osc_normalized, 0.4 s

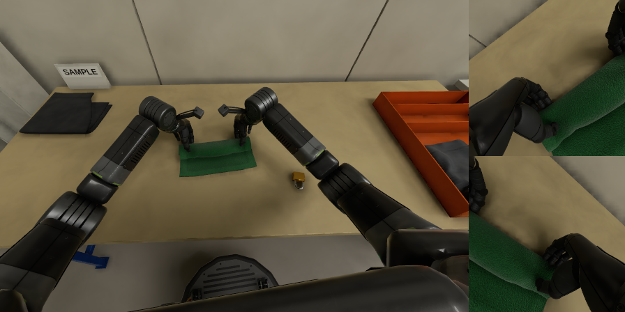R 554 -101 35, -21 10 -97, 97 9 -21, 36, tips 15 21 124, 21 73 125, 4 72 125, -12 73 122, -28 75 109. L 554 89 35, -21 -10 -97, -97 9 21, 36, tips 15 -21 124, 21 -72 125, 4 -73 125, -13 -73 122, -28 -75 109. Base. Head -8 52. Camera 83 -11 586, 58 -9 -81, -14 -99 0

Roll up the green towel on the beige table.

[-0.009, 0.003, -0.032, 0.000, 0.000, 0.000, 0.25, 0.000, 0.000, 0.000, 0.000, 0.000, 0.000, 0.000, 0.000, 0.000, 0.000, 0.000, 0.000, 0.000, 0.000, 0.000, -0.009, -0.005, -0.037, 0.000, 0.000, 0.000, 0.24, 0.000, 0.000, 0.000, 0.000, 0.000, 0.000, 0.000, 0.000, 0.000, 0.000, 0.000, 0.000, 0.000, 0.000, 0.000, 0.000, 0.000, 0.000, 0.000, 0.000]
